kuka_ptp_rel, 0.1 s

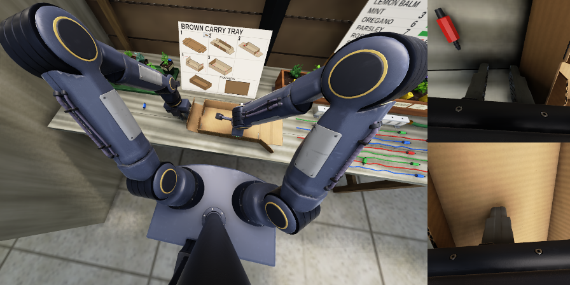R joints -33 39 -1 125 -77 29 12, 396 -38 15, 37 -1 -93, 93 0 37, 0. L joints 1 27 -10 116 -8 36 -3, 397 229 17, 1 -19 -98, 1 -98 19, 28. Torso joints 453. Base. Camera 27 12 642, 38 7 -92, 18 -98 0

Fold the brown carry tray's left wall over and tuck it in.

L: PTP_REL {A1 3.91, A2 -0.16, A3 2.81, A4 -0.34, A5 3.81, A6 1.39, A7 -4.66}
L: GRIP(30.0)
